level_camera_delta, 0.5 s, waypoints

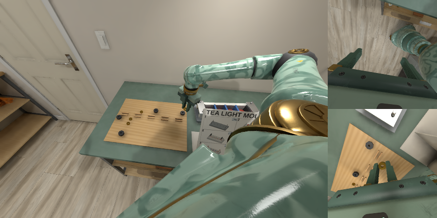R 123 457 410, -2 100 0, 61 1 -79, 20. L -416 267 -9, 1 100 0, 99 0 -13, 110. Base. Head -37 49. Camera 1463, 0 75 66, 100 0 0

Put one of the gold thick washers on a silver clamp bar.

R707504506500549499480 L500500500500500500500 B500500500 E500500
